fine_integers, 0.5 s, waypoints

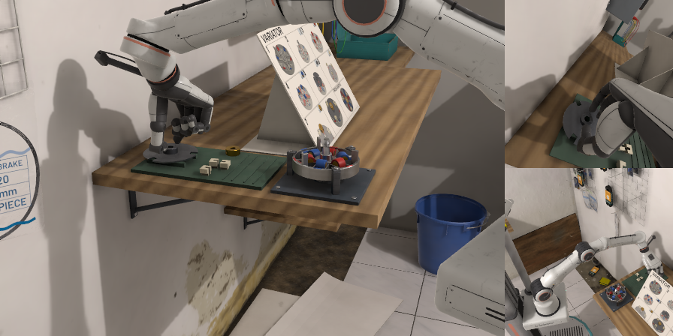R 843 117 31, 13 4 -99, 32 -95 0, 20, tips 24 37 155, 24 96 157, 9 62 105, -14 57 94, -31 55 84. Base. Camera -137 880 473, 65 -67 -37, -72 -69 -1
84280,11709,3138,-30738,-5111,-2035,2043,2394,3745,15494,2381,9636,15667,907,6199,10496,-1421,5733,9351,-3058,5543,8429,0,0,0

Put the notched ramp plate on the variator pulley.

84446,11609,1752,-30733,-5103,-2072,1294,2451,4242,15492,2430,8990,15684,908,6190,10585,-1408,5751,9302,-3026,5541,8443,-1,1,0
